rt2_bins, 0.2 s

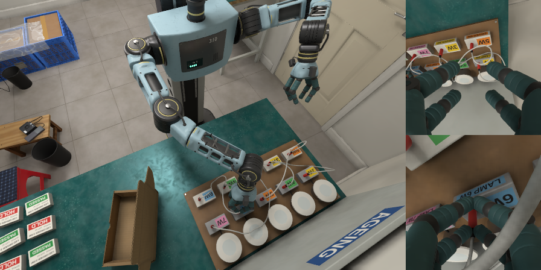R 669 -113 60, 32 -19 -93, 49 87 0, 0, tips 19 -5 132, 19 6 132, -19 7 131, -19 -9 130. L 441 245 252, 48 -13 -87, 25 97 0, 27, tips 19 22 131, 19 -22 131, -19 -22 131, -19 22 131. Base. Camera 692 -291 816, -41 22 -88, 44 90 2

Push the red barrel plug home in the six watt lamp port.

0 128 127 133 128 128 128 255 128 121 129 128 136 130 128 135 130 128 122 130 128 128 128 128 128 128 192 128 128 128 128 128 128 128 128 128 128 128 128 128 128 128
